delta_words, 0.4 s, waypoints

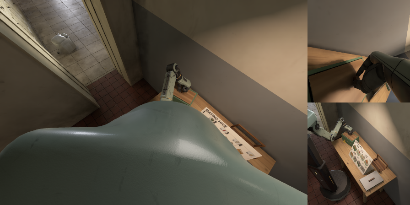R 255 793 465, 0 97 -24, 100 -2 -8, 5, tips 19 39 148, 21 72 150, 8 54 76, -13 52 68. Base. Camera 966, 0 91 40, 100 0 0

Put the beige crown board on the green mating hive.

R right 1 down 2 away 2 tipaway 2 tipright 1 close 5t501510497i501492498m500500500r500499500 B500500500
